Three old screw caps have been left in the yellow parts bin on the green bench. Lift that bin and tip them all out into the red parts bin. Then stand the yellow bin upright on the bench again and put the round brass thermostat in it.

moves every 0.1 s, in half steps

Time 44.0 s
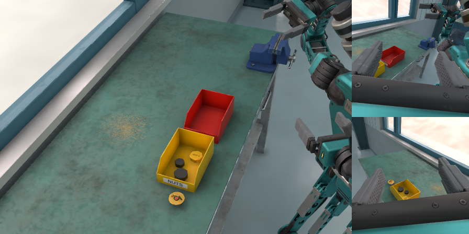C542 R573675549414507450450472582094e630731617 L581676438479507598598503521094e627736375

R500500500500500500460
R488502492504498499460
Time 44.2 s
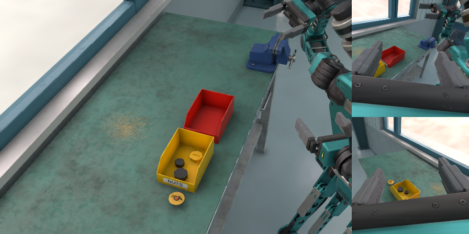C542 R572675549414507450450472582094e630731617 L581676438479507598598503521094e627736375

R473504480509492495460
R451510465515486490460
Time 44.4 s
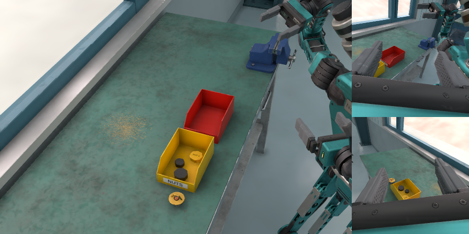C542 R568675546416512447446470579078e628729617 L581676438479507598598503521094e627736375

R430518449523482487460
R420528440523480487460
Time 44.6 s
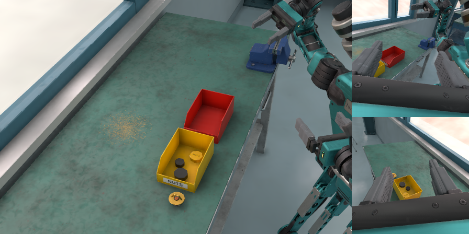C542 R560678540421522442439466571060e620722618 L581676438479507598598503521094e627736375

R422538439519480487467
R426548444516480486500
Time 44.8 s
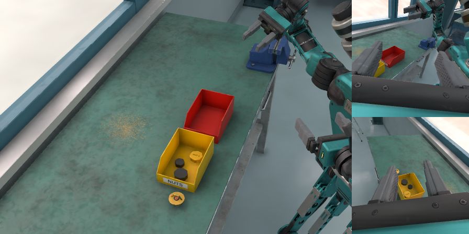C542 R553681534426528439433465565047e611718617 L581676438479507597598503521094e627736375

R429558447512480485500
R433566450509482484500
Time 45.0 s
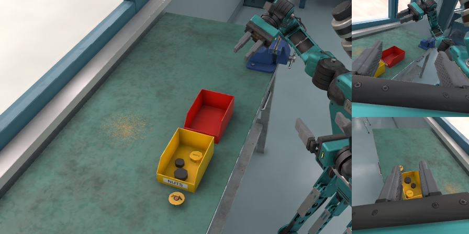C542 R545688528433535435426466558032e604716616 L581676438479507597598503521094e627736375

R438572455507482485500
R444578459505484485500
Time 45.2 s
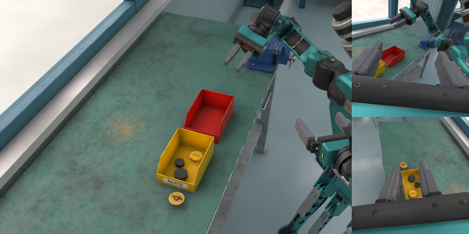C542 R536698522442543431419470550032e599715614 L581676438479507597598503521094e627736375

R450584463503488484500
R455590465501488485500
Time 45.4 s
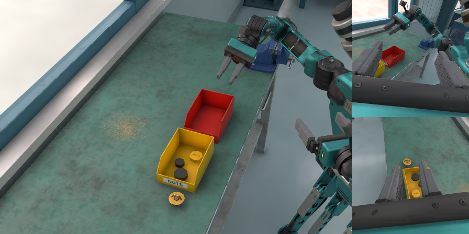C542 R531708518448547429415475546032e595715613 L581676438479507597598503521094e627736375

R459594470501490485500
R466598476501492485500
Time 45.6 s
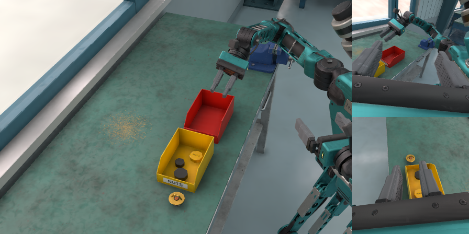C542 R527718514454550427412480542032e593716612 L581676438479507597598503521094e627736375

R472602481499494485500
R477602485499496485500
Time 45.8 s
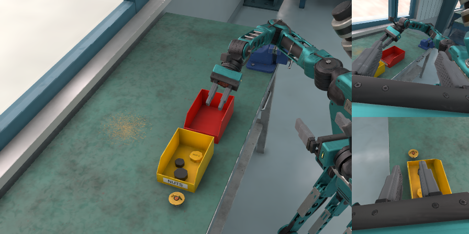C542 R524730512458552426410486540032e591717611 L581676438479507597598503521094e627736375

R485604488499496485500
R491606493499498485500
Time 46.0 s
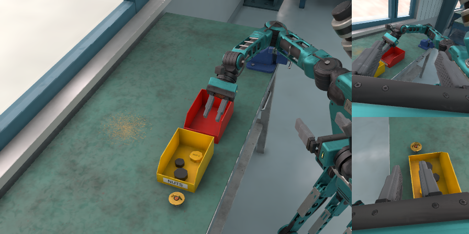C542 R522742511463554425408491539032e589718610 L581676438479507597598503521094e627736375

R495606498499500485500
R499592498500500487500
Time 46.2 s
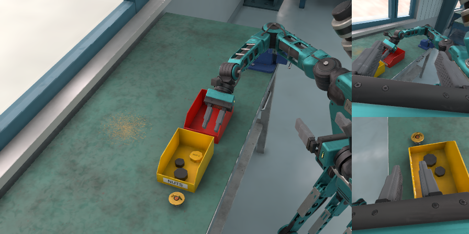C542 R522754511466556424408496539032e588720609 L581676438479507598598503521094e627736375

R502570499500500489500
R501542502500500494500
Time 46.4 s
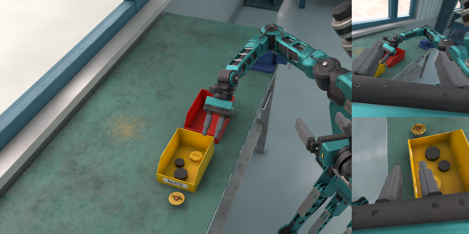C542 R522760511468557424408500539032e587721609 L581676438479507598598503521094e627736375

R501516502
hold
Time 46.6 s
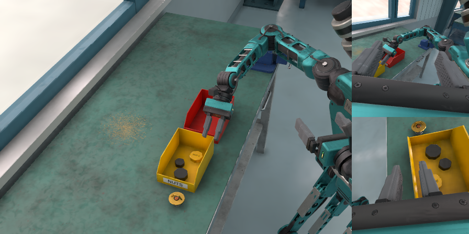C542 R522761511468557424408500539032e587721609 L581676438479507598598503521094e627736375

hold
hold
R499504498
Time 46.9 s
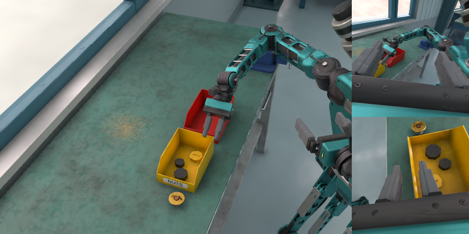C542 R522761511468557424408500539032e587721609 L581676438479507598598503521094e627736375

R496522489
R492542479
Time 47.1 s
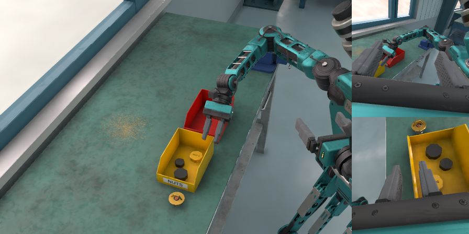C542 R521764509468557424408500539032e586722608 L581676438479507598598503521094e627736375

R491552476e472516483
R491552476e472512481
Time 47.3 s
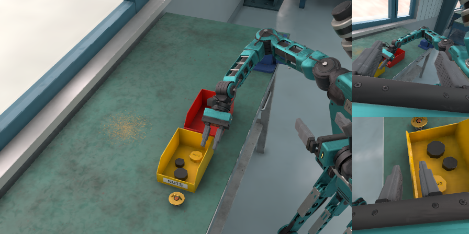C542 R520770506468557424408500539032e583724606 L581676438479507598598503521094e627736375

R491540482e479514484
R496526489500500500468
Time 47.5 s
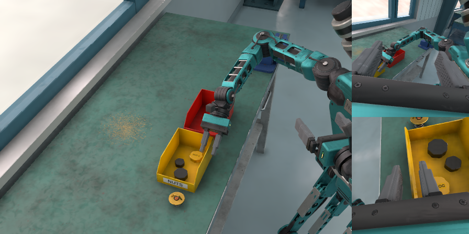C542 R519775505468557424408500539032e580726604 L581676438479507598598503521094e627736375

R496514495
R499506496
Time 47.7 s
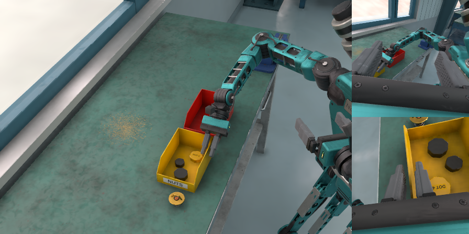C542 R519776504468557424408500539016e579727603 L581676438479507598598503521094e627736375

hold
hold
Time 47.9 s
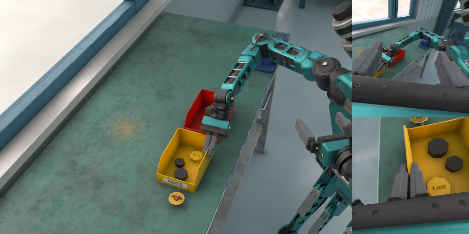C542 R519776504468557424408500539007e579727603 L581676438479507598598503521094e627736375

hold
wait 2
R501482502
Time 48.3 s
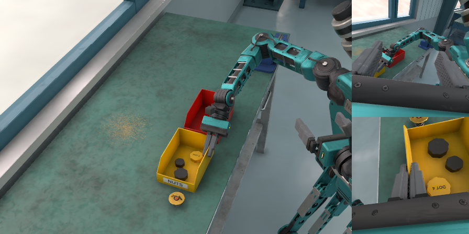C542 R519776504468557424408500539007e579727603 L581676438479507598598503521094e627736375

R501462502501500497500
R502434506502504493500
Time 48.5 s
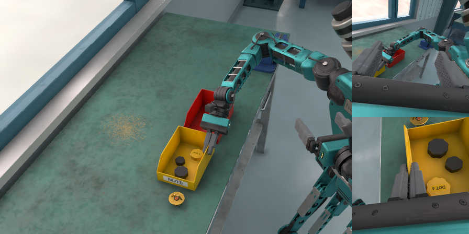C542 R519772504469558425408501539007e579726604 L580676438479507598598503521094e627736375

R506414515501508485500
R510408526500512477500
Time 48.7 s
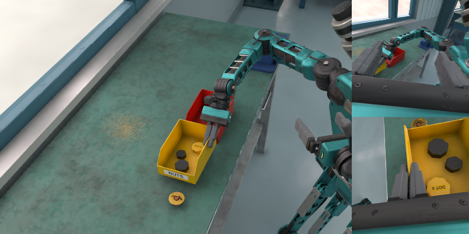C542 R520765505470560426409505541007e581723605 L580676438479507598598503521094e627736375

R516408531500514472500
R518414538501516468500
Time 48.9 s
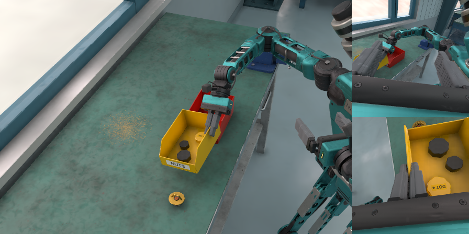C542 R522753509473564428413516547007e583721606 L581676438479507598598503521094e627736375

R520422544498516467500
R521436550498514467500
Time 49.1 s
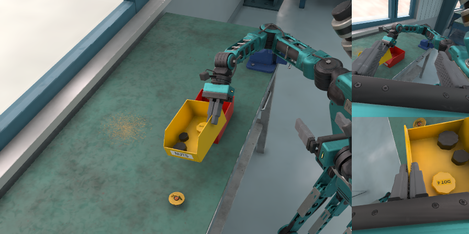C542 R524744514477567429419528552007e585719608 L581676438479507598598503521094e627736375

R523446551498514467500
R525450555496516467500
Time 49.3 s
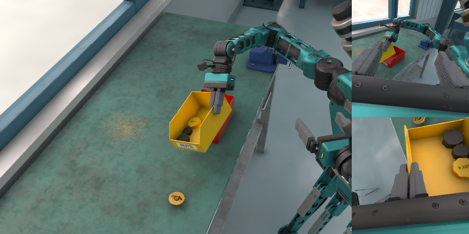C542 R527738520483570430427538556007e587718609 L580676438479507598598503521094e627736375

R526452559495516468500
R527450561495516468500
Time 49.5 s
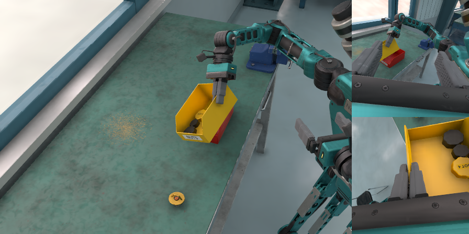C542 R530733527487570430436548560007e590717610 L581676438479507598598503521094e627736375

R527450561494516466500
R527452561492516467500
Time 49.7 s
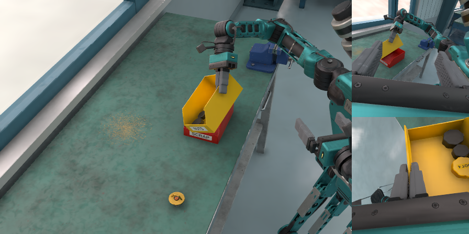C542 R533727533492570429447557563007e593716612 L581676438479507598598503521094e627736375

R526456559491516469500
R526464559490516467500
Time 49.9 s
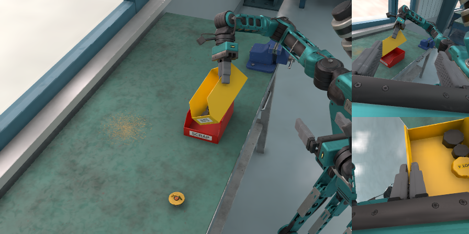C542 R536722540496568427458565563007e596716613 L581676438479507598598503521094e627736375

R525474557490516467500
R522484554488514468500
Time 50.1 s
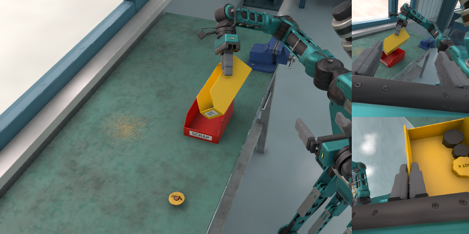C542 R539719546500566425471572563007e600715614 L581676438479507598598503521094e627736375

R521490552488514468500e529504510
R521496546488516468500
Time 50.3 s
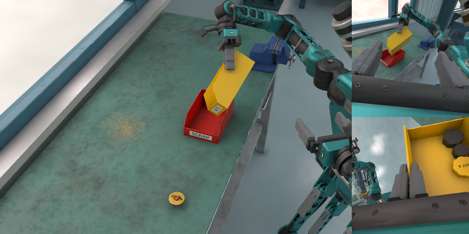C542 R541718552504562421484578560007e603715615 L581676438479507598598503521094e627736375

R520500542486516469500
R516508537484516469500
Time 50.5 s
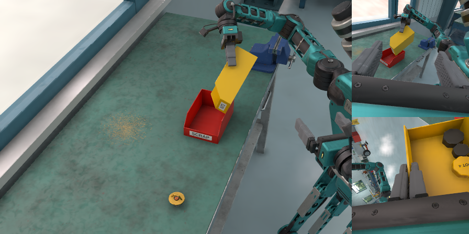C542 R544718557506557418498582557007e607715616 L581676438479507598598503521094e627736375

R513514529485514471500
R510514520490512478500
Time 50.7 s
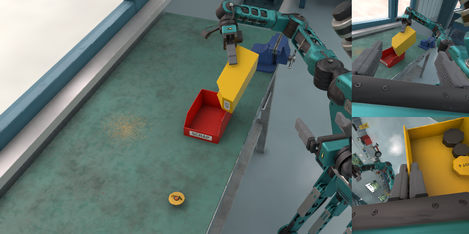C542 R545720560507551414511585551007e611715617 L581676438479507598598503521094e627736375

R506510515493508486500
R503506508495504491500
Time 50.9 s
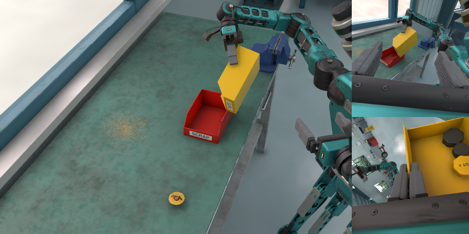C542 R546720562507548413516586549007e613714617 L581676438479507598598503521094e627736375

hold
hold
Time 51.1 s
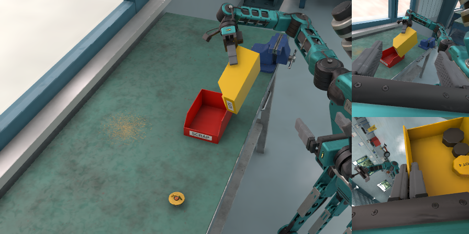C542 R546721562507547412519586547007e613714617 L581676438479507598598503521094e627736375

hold
hold
R494500502499502496500
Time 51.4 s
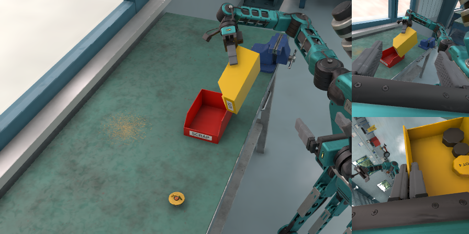C542 R546721562507547412519586547007e613714617 L581676438479507598598503521094e627736375

R488502507495506491500
R479506512490510485500
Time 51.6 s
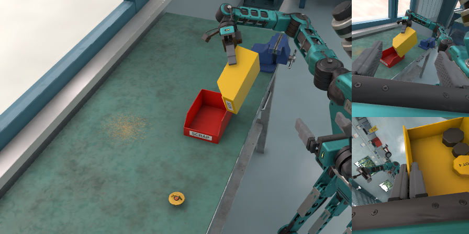C542 R545721563507546411521586546007e612714617 L581676438479507598598503521094e627736375

R472508517487514481500
R470508517486514480500
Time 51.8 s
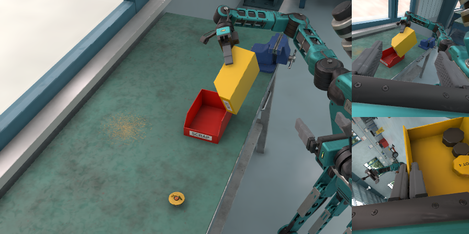C542 R541722565505540409531587540007e611714617 L581676438479507598598503521094e627736375

R471508519486514480500
R472508521483512478500
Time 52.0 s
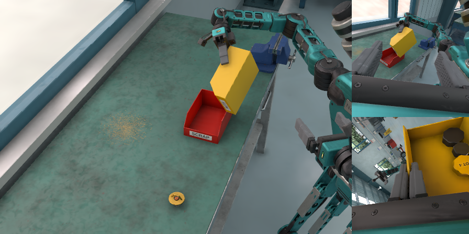C542 R539723566504536407537586535007e609714617 L581676438479507598598503521094e627736375

R472510523483512478500
R473512525484512480500
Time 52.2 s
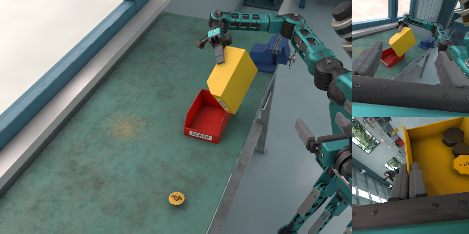C542 R535725570502528404548584525007e607715616 L581676438479507598598503521094e627736375

R476514526482512481500
R478516527482514479500
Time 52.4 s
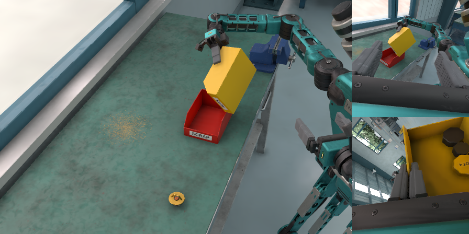C542 R533726572500523403553582520007e606715616 L581676438479507598598503521094e627736375

R478518527482512481500
R478520527480512482500
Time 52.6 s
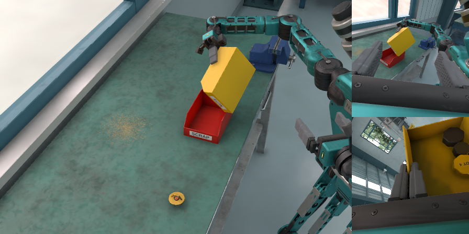C542 R530728576495515401562578509007e604715616 L581676438479507598598503521094e627736375

R481520528480512482500
R483522530480512482500
